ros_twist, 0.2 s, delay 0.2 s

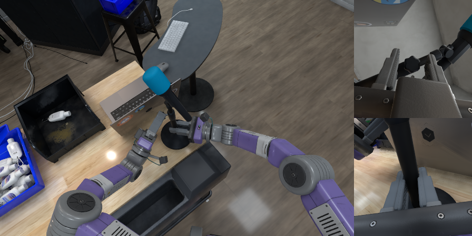R 511 348 978, 8 99 -9, 100 -8 0, 21. L 498 376 1093, 83 -42 37, -48 -21 85, 44. Camera 160 199 1752, 45 16 -88, 15 -98 -10

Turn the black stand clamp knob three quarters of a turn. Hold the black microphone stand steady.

right_twist: {linear: {x: 0.000, y: 0.000, z: 0.000}, angular: {x: 0.00, y: 0.00, z: 0.00}}
right_gripper: {position: 0.000}
left_twist: {linear: {x: 0.000, y: -0.006, z: -0.004}, angular: {x: -0.59, y: 1.41, z: 0.01}}
left_gripper: {position: 0.044}
